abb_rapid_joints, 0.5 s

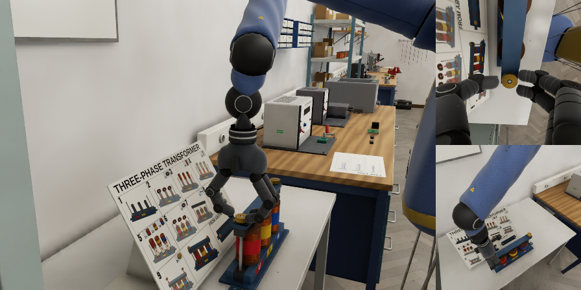R joints 113 -7 -114 117 -56 9 20, 481 216 166, -1 0 -100, -98 -19 1, 31, tips 0 -28 158, 15 25 160, -15 26 160. Torso joints 793. Base. Camera 64 910 551, 55 -79 -26, -82 -57 1
MoveAbsJ [113.3,-7.0,-114.2,116.7,-55.9,9.4,20.3], vmax, fine, tool0;
g_MoveTo 30.6;
Set_thumb [0.0,-27.5,158.2];
Set_index [15.2,25.5,160.2];
Set_middle [-15.2,25.6,160.0];
Set_torso [793.0];
Set_base [0.0,0.0,0.0];

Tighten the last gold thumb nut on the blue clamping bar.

MoveAbsJ [118.3,-9.6,-118.5,117.0,-48.6,11.4,-34.7], vmax, fine, tool0;
g_MoveTo 30.4;
Set_thumb [0.0,-27.7,158.2];
Set_index [15.2,24.8,160.1];
Set_middle [-15.2,25.7,159.9];
